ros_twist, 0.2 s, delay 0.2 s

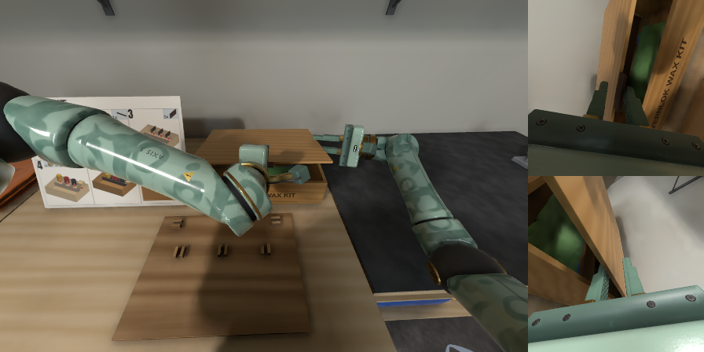R 702 -158 134, 35 93 -11, 28 1 96, 22. L 562 7 164, 90 -13 -42, -42 5 -91, 26. Base. Head 0 42. Camera 215 0 436, 74 0 -67, 0 -100 0

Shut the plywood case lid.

right_twist: {linear: {x: 0.000, y: 0.000, z: 0.000}, angular: {x: 0.00, y: 0.00, z: 0.00}}
right_gripper: {position: 0.022}
left_twist: {linear: {x: 0.001, y: -0.004, z: 0.001}, angular: {x: 0.00, y: 0.00, z: 0.00}}
left_gripper: {position: 0.026}
cmd_vel: {linear: {x: 0.000, y: 0.000}, angular: {z: 0.00}}
head: {pan: 0.00, tilt: 0.00}
